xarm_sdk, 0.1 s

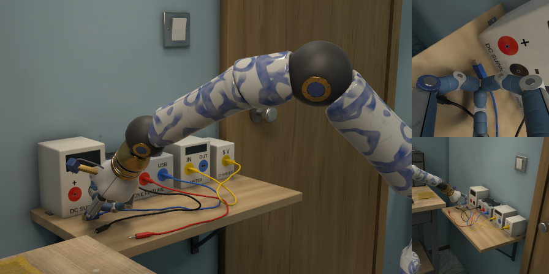R 645 306 32, 71 -2 -71, 33 -87 35, 3, tips 0 -10 133, 9 5 132, -8 4 133. Base. Camera -285 869 398, 72 -67 -20, -68 -73 0
arm.set_servo_cartesian([644.6, 306.1, 32.3, 153.4, -37.7, 37.8])
arm.set_gripper_position(20)
arm.move_thumb(0.0, -10.0, 132.6)
arm.move_index(8.7, 4.8, 132.5)
arm.move_middle(-8.1, 4.4, 132.6)
base.move(0.0, 0.0, 0.0)

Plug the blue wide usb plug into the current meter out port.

arm.set_servo_cartesian([650.1, 308.4, 23.1, 153.5, -37.8, 37.7])
arm.move_thumb(0.0, -10.1, 132.8)
arm.move_index(8.1, 5.2, 132.7)
arm.move_middle(-8.2, 4.6, 132.8)
base.move(0.1, 0.0, 0.0)
